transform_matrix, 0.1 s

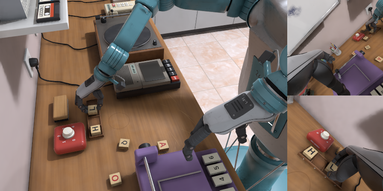R 687 -191 37, 0 0 -100, 100 0 0, 27, tips 15 24 125, 21 68 126, 4 66 126. L 439 200 276, 0 0 -100, -100 0 0, 96, tips 15 12 123, 21 -106 124, 4 -106 125. Camera 642 449 704, -16 -69 -70, -97 24 -1
right matrix: 0.004 1.000 0.001 0.687 1.000 -0.004 -0.003 -0.191 -0.003 0.001 -1.000 0.037; gripper: 0.027; thumb: 0.015 0.024 0.125; index: 0.021 0.068 0.126; middle: 0.004 0.066 0.126
left matrix: 0.001 -1.000 -0.001 0.439 -1.000 -0.001 0.000 0.200 0.000 0.001 -1.000 0.276; gripper: 0.096; thumb: 0.015 0.012 0.123; index: 0.021 -0.106 0.124; middle: 0.004 -0.106 0.125

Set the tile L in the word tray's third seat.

right matrix: 0.004 1.000 0.002 0.686 1.000 -0.004 -0.003 -0.191 -0.003 0.002 -1.000 0.029; gripper: 0.013; thumb: 0.016 0.035 0.123; index: 0.020 0.062 0.124; middle: 0.004 0.062 0.124
